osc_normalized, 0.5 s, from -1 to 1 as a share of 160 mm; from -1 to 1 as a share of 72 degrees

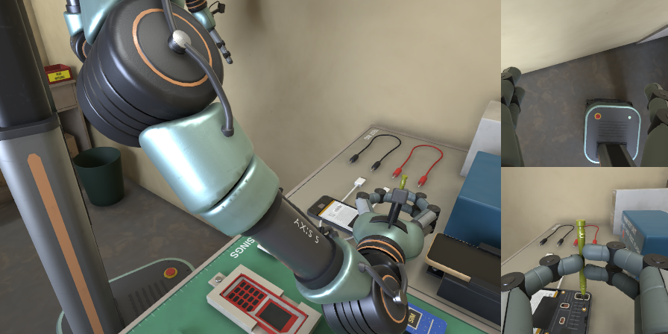R 371 -506 82, 90 44 -1, 44 -90 2, 0, tips 0 -10 130, 12 6 131, -12 6 131. L 440 241 161, 37 0 -93, 0 -100 0, 126, tips 0 75 145, 12 -74 147, -12 -74 147. Base. Camera -75 -741 398, 47 72 -51, 84 -55 0

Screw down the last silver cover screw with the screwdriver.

[0.001, 0.002, -0.023, 0.000, -0.001, -0.031, 1.00, 0.000, 0.000, 0.000, 0.000, 0.000, 0.000, 0.000, 0.000, 0.000, -0.001, 0.002, 0.000, 0.000, 0.000, 0.000, -1.00, 0.000, 0.000, 0.000, 0.000, 0.000, 0.000, 0.000, 0.000, 0.000, 0.000, 0.000, 0.000]
